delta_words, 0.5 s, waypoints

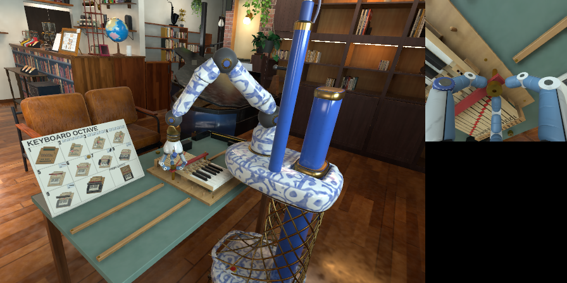R -147 572 1012, -1 100 1, -95 -1 30, 35, tips 0 -25 133, 22 13 132, -22 13 133. Base. Camera 650, 3 38 92, 100 -8 0

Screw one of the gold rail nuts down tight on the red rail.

R right 2 down 1 near 2 ccw 68 tipright 1 close 1t500500500i500500500m500500500 B500500500
